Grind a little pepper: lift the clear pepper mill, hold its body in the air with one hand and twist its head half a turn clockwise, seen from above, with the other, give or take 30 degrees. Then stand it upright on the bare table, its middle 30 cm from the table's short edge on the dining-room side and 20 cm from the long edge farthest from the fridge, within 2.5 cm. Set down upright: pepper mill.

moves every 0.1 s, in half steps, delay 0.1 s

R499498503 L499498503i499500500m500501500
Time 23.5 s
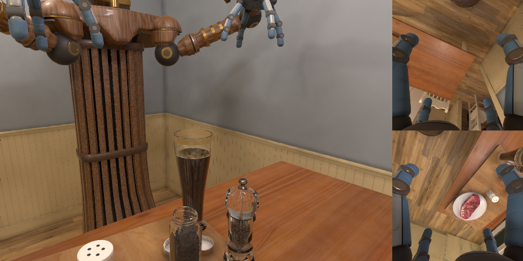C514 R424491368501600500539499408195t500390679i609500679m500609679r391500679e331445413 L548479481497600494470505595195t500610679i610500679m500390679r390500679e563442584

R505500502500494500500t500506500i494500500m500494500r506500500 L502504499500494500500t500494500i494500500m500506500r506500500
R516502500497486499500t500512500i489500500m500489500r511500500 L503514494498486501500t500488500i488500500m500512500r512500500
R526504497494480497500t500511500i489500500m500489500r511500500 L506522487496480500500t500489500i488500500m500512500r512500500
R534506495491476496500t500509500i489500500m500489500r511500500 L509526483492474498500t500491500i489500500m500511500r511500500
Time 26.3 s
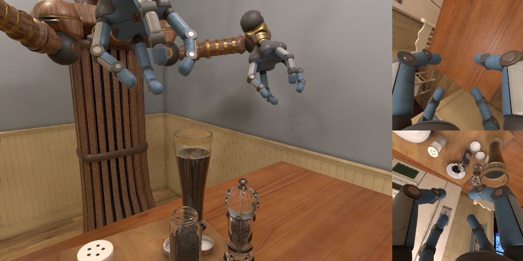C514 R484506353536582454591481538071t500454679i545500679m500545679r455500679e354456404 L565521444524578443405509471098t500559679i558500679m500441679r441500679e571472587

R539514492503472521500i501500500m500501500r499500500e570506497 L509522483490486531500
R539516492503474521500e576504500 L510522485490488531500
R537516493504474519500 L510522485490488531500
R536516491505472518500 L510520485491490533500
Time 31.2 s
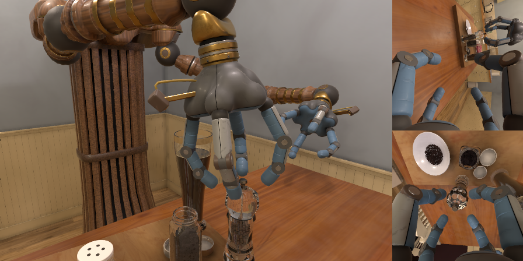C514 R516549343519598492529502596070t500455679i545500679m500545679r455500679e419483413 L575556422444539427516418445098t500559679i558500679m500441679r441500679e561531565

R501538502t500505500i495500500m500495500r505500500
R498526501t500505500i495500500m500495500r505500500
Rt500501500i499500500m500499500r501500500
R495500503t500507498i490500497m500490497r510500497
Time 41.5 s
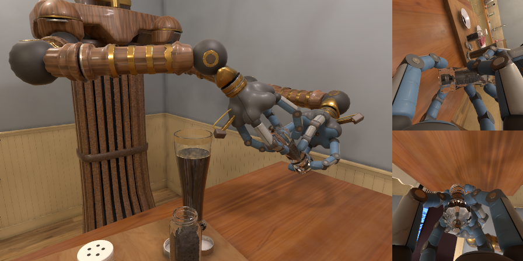C514 R554549404568572510520468592047t500466677i532500677m501533677r465500676e401501406 L566561407436542435497415448064t500539678i544502677m497456677r463498677e555525541

R494496501t500499500i501500500r501500500
R491490500r502500500 Li477490491m510524490r522516489
R488488500t500498500i503500501m499502500r499500501
R489490501t500498501m499502501
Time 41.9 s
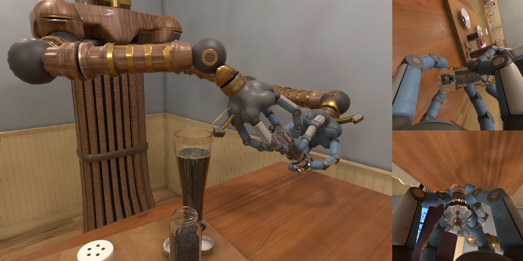C514 R553548404568572510520468592050t500465677i534500677m501535677r465500677e400501406 L567561407436542436497415448064t500540678i544502677m497456677r463498677e555525542

Ri503500501r498500501
hold
R497498502t500501501i500500502m500500501r500500502 Lt499480491i477489490m511524490r522517489
Rt500504500i497500501m500497501r502500501
Rt500504500r503500500
Rt500505500i494500500m500495500r505500500 Lt499481491m512524489
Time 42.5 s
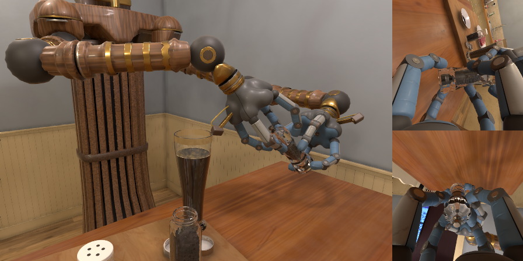C514 R552548404568572510520468592053t500464679i537500679m500537679r463500679e399500405 L567561407436542436497415448064t500539678i544502677m497456677r463498677e555525541

Rt500499500i495500500m500494500r501500500
Rt500504498i494500497m500493497r506500498
Rt500514493i481500490m500480490r519500490
Rt500524488i469500482m500470482r531500482 Lt499480491i477488490m513524489
Rt500526486i466500480m500466480r535500480
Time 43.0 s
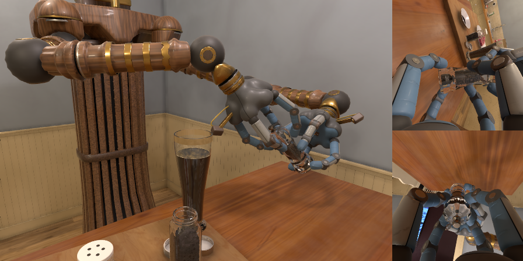C514 R552548404568572510520468592046t500466678i532500678m500532678r467500678e399500405 L566561407436542436497415448064t500540678i544502677m497456677r463498677e555525541

Rt500524487i467500481m500467481r533500481 L498498504
Rr533500482 Lt499480491m514524490
R496496500
hold
R496496500502504499500
R496496500515518503500 Lt499480491i477487490m515524489
R496496500533536506500e509504504
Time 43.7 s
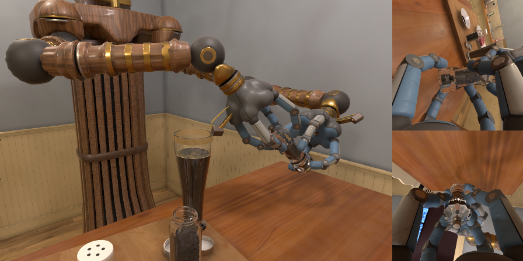C514 R553548404568572510521467592044t500468678i532500678m500531678r467500677e399500405 L566561407436542436497415448064t500540678i544502677m497457677r463498677e555525542

R496496500548552507500
R496496500558564509500e504502502
R496494500563568510500 Lt499480491i477486490m516524490
R496494500563566510500e506502503
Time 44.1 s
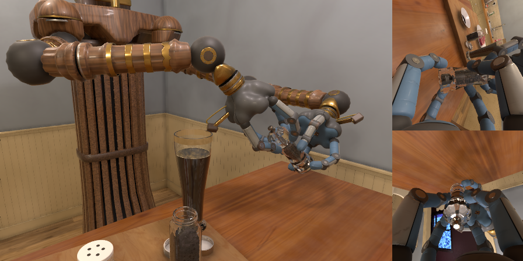C514 R553548404568572510553442562044t500468678i532499678m501531678r468501677e400501406 L566561407436542436497415448063t500540678i544502677m498457677r463498677e555525541

R496496500562566508500m497467481r532497482
R496496500561568509500
R496496500561568509500e506506503
R495494498562568508500
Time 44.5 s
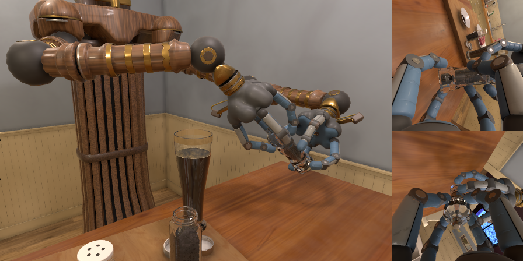C514 R553548404568573510573433488044t500468678i532499678m501531678r468500678e400501406 L566561407436542436496415448064t500540678i544502677m498456677r464498677e555525541

R495494498562566508500e508506502
R495496498561566509500 Lt499480491i477485490m516524490
R496496500561568511500
R496494500561568511500e505506504
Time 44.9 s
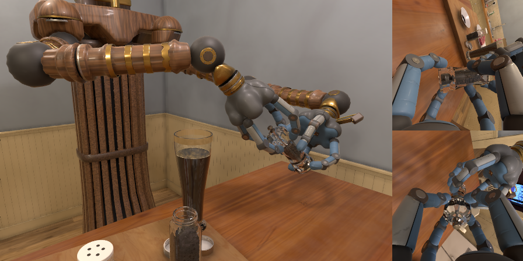C514 R553548404568572511555459427044t500468678i532499677m501531678r468500678e400503406 L566561407436542436496415448064t500540678i544502678m498456677r464498677e555525541

R495496498561568509500i468502482m497467481 Lt499480491i476484489m517524489
R495496498561568509500e504504502
R495496498563570510500
R495496498559564510500e506504503
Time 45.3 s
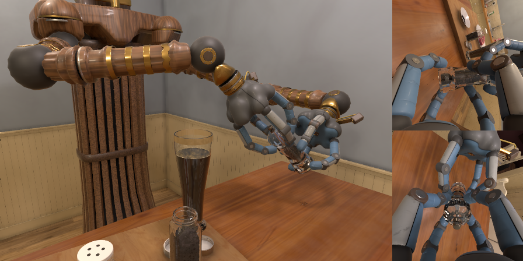C514 R553548404569572511510505401044t500468677i531500677m500532678r467500678e400504406 L566561407435542436497415448064t500540678i544502678m499456677r464498677e555525541

R495496498546552508500
R495496498531536506500
R496496500514518504500
hold
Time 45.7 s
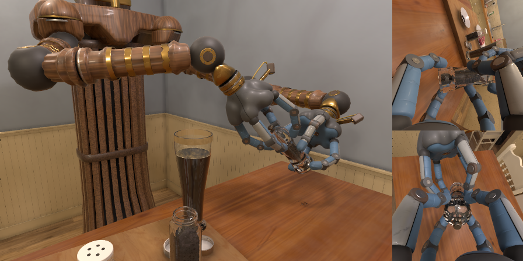C514 R553548404569572511478534409044t500468677i531500677m500532678r467500678e400505406 L566561407435542436497415448064t500540678i544502678m499456677r464498677e555525541

hold
Rt500523489r533497481 Lt499480491i476483489
hold
hold
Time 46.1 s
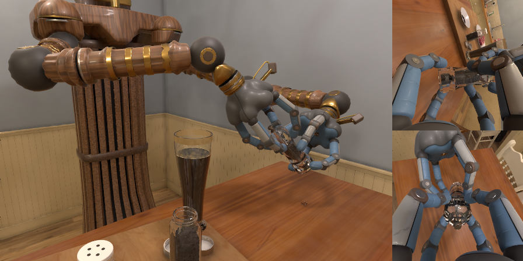C514 R553548404569572511476536410044t500468677i531500677m500532678r467500678e400505406 L566561407435542436497415448064t500540678i544502678m499456677r464498677e555525541

hold
hold
hold
Lt499482492i477489490m511523490r520511491
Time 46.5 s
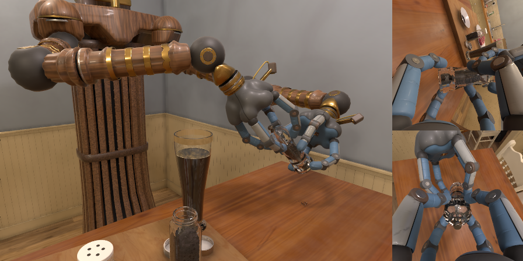C514 R553548404569572511477536410044t500468678i531500677m500532678r467500678e400505406 L566561407435542436497415448064t500540678i544502678m498456677r464498677e555525541

Lt499492497i490493497m504510497r509504497
Lt500501500i500499500m501500500r500501500
Li501500500m501499500r499501500
Lt500502500i502500500m501499500r499501500
Lt500502500i502499500m501498500r498501500
Lt500503500i503499500m501497500r497501500
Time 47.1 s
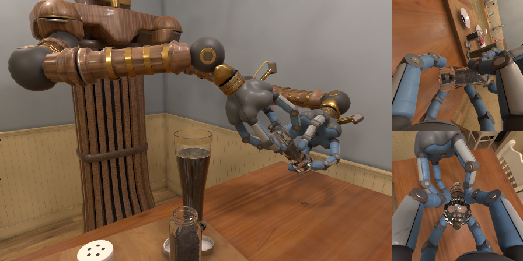C514 R553548404568572510476536410044t500468678i531501677m499532678r467499678e400504406 L566561407436542436497415448069t500542678i547503678m497454678r461497677e555525541

R496496500 Lt500512500i510497500m502489500r485502501
Lt500512500i513497500m503485500r484502501
Li510498500m502490501r487502501
Rt500523488i469499483m500467481 Li502499500m501497500
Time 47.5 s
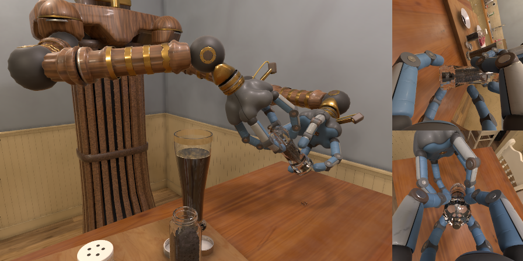C514 R552548403568573510476535410044t500468678i531501677m499532678r467499678e400504406 L567561407436542435497415448088t500552679i555501679m499445678r450499678e555525542

Li497500500m500503500
Lt500503500i499500500m500501500r496500500
L508488514t500509500i506500500m500495500r491500500
R497496502 L523476533t500514500i512500500m500488500r486500500
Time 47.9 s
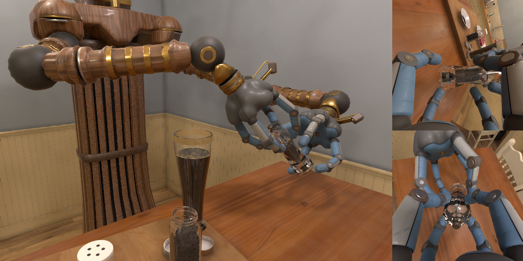C514 R552548403568573510476535410044t500468678i531501677m499532678r467499678e400504406 L567561407436542435497415448094t500556679i557500679m500442678r444500678e555525542

R498494504498500505500 L540460551503500498500t500514500i513500500m500486500r486500500
R498490505498500513500 L549448562506500494500
R502490508496500521500 L550440568512500489500i505500500
R504494507492500527500e567446522 L548436569520500482500
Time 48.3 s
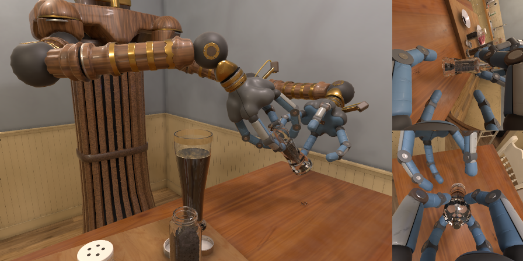C514 R552547404563577509473532409044t500468678i531501677m499532678r467499678e405499407 L577552418438546437494417445124t500572679i571500679m500429678r429500679e562518552

R505494509492500530500i469498483m501467481r534499481 L542436566521502481500
R504496507493502532500 L536438560518502483500
R505502509493502532500 L527448547512502489500
R508506509492500530500 L521458537506500494500
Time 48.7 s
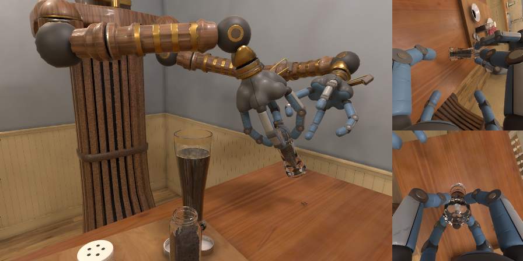C514 R554547405546589505468522408044t500468678i531500678m499532678r467499678e416490412 L586540431444561444485426435125t500572679i572500679m500428678r428500678e567507558

R509514508492500530500 L511474524503500498500
R509518508493502532500
R510526510492502530500
R509534508492502527500
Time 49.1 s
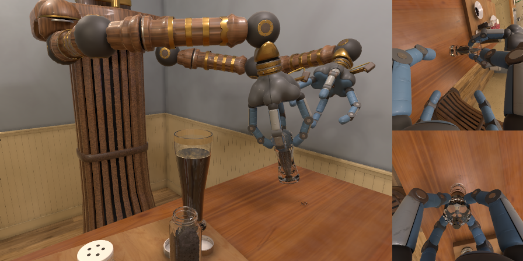C514 R556551407523597501463509407044t500468678i531500678m500531678r467499678e435485424 L590535437446564446483428433125t500572679i572500679m500428678r428500678e568502561

R504540507493500525500
R498546508495500516500
R494546506495500507500
R491540500
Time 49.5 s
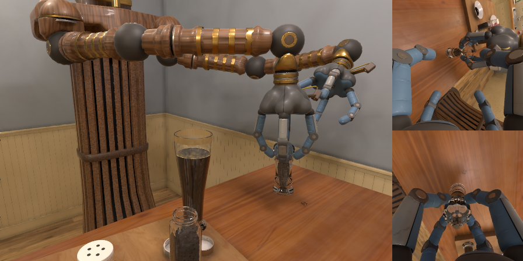C514 R558560408505600498462500407044t500468678i531500678m500531678r467499678e452487440 L590535437446564446483428433125t500572679i572500679m500428678r428500678e568502561

R490526499
R491518500 L496496500
R493510504
hold
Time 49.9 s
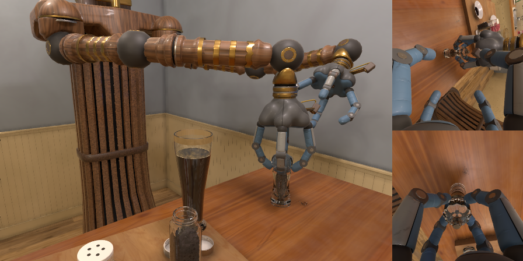C514 R557568408504600496463498407044t500468678i531500677m500531678r468499677e453491441 L590535436446564446482428433125t500572679i572500679m500428678r428500678e568502560

hold
hold
hold
hold
hold
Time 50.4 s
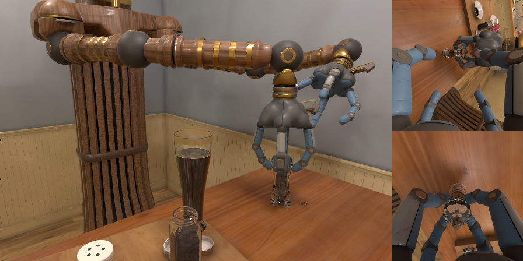C514 R557568408504600496463498407044t500468678i531500677m500531678r468499677e453491441 L590535436446564446483428433125t500572679i572500679m500428678r428500678e568502560

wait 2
R495504503t500513494i482499492m500481491r519500491 L497498499
Rt500501500i498500500m500498500r502500500
Rt500499500i501500500m500501500r499500500
Rt500498500i501500500m500501500r499500500
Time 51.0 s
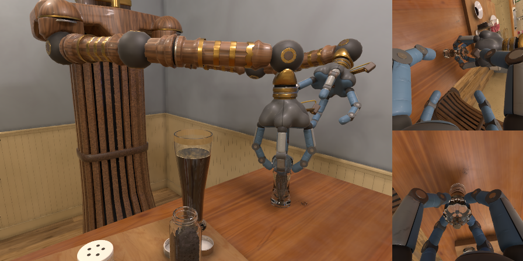C514 R557568408504600496462498407046t500467678i533500678m500533678r467500678e453491442 L590535436446564446482428433125t500572679i572500679m500428678r428500678e568502560

Rt500498499i501500499m500501499r498500499
Rt500497500i502500500m500502500r497500500
Rt500492500i509500500m500509500r492500500
Rt500491501i510500501m500510501r491500501
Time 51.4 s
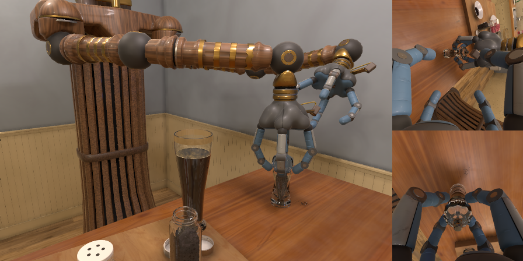C514 R557569408504600496463498407051t500464678i534500678m500535678r464500678e453492442 L590535436446564446483428433125t500572679i572500679m500428678r428500678e568502560

Rm500509501
Ri505500501
Rm500502500r498500501
Rt500499500
R492488502t500495500i505500500m500505500r495500500
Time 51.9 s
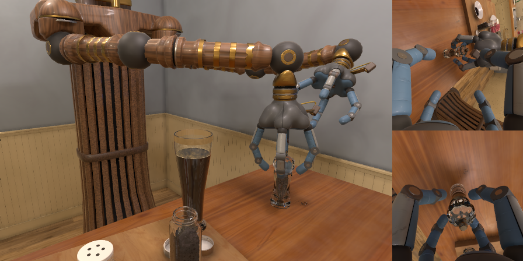C514 R557569408504600496463498407069t500456679i544500679m500545679r456500678e453492441 L590535436446564446483428433125t500572679i572500679m500428678r428500678e568502560

R489466504t500489500i511500500m500510500r490500500
R487448505499500498500t500485500i515500500m500515500r485500500e493470492
R484446509498500492500t500483500i518500500m500517500r482500500
R482444508496500489500t500483500i518500500m500518500r481500500
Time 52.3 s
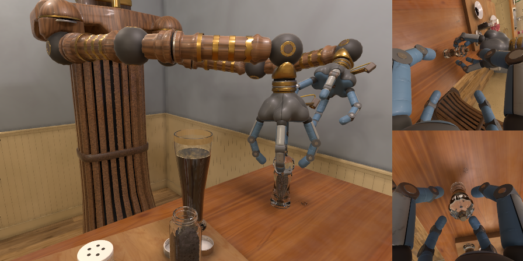C514 R556563409505600495463498407088t500446679i553500679m500553679r447500679e450488438 L590535436446564446483428433125t500572679i572500679m500428678r428500678e568502560

R479446507495500487500t500487500i514500500m500514500r486500500
R478454510492500482500
R478458510489500476500
R475462512487500473500
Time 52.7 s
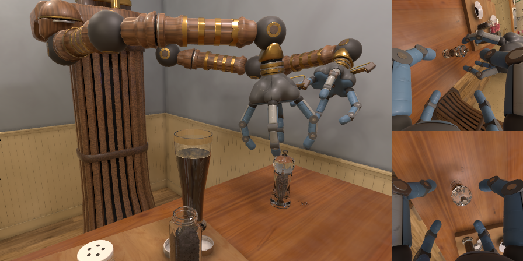C514 R553551410516598489462496408123t500428679i571500679m500571679r429500679e437481425 L590535436446564446483428433125t500572679i572500679m500428678r428500678e568502560

R473464513486500471500e429480453
R473464513488498470500e432484458
R471466514489498472500e436488465
R469470515486500471500
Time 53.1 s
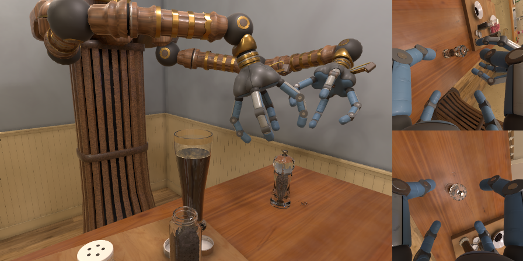C514 R548542413539589477461494408125t500428679i572500679m500572679r428500679e415474411 L590534436446564446482428433125t500572679i572500679m500428678r428500678e568502560

R468470516486500471500
R464470518487498473500
R462472519488498475500
R464474518491500480500e453502483
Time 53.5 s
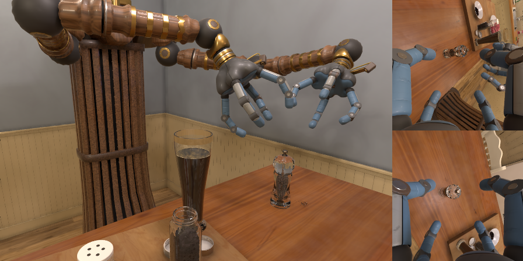C514 R543536416555577469460492409125t500428679i572500679m500572679r428500679e404473407 L590535436446564446483428433125t500572679i572500679m500428678r428500678e568502560

R468476516494500485500e469500490
R478484510495500491500e480502493
hold
hold
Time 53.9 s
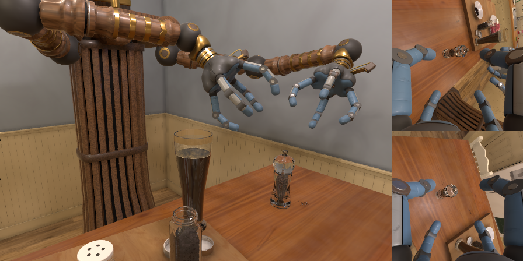C514 R537531419564568465459491409125t500428679i572500679m500572679r428500679e396473404 L590535436446564446483428433125t500572679i572500679m500428678r428500678e568502560

hold
hold
hold
hold
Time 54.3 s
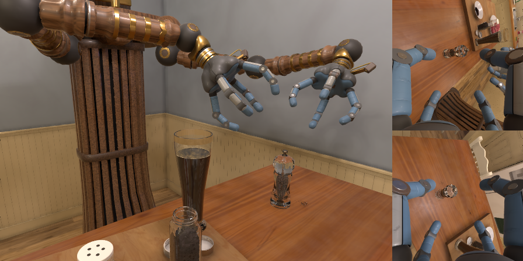C514 R537531419564568465459491409125t500428679i572500679m500572679r428500679e396473404 L590535436446564446483428433125t500572679i572500679m500428678r428500678e568502560

R496498500
hold
hold
R496498500
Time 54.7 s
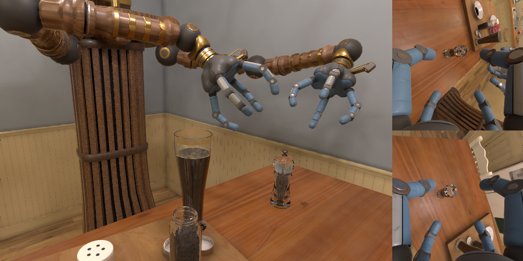C514 R537531419564568465459491409125t500428679i572500679m500572679r428500679e395473404 L590535436446564446483428433125t500572679i572500679m500428678r428500678e568502560

hold
hold
hold
hold
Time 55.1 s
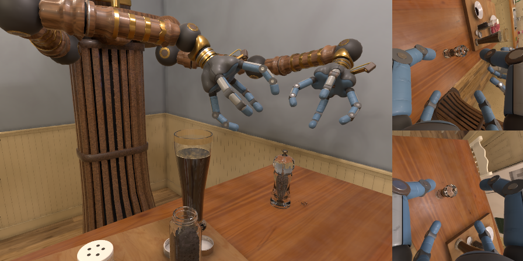C514 R537531419564568465459491409125t500428679i572500679m500572679r428500679e395473404 L590535436446564446483428433125t500572679i572500679m500428678r428500678e568502560

done
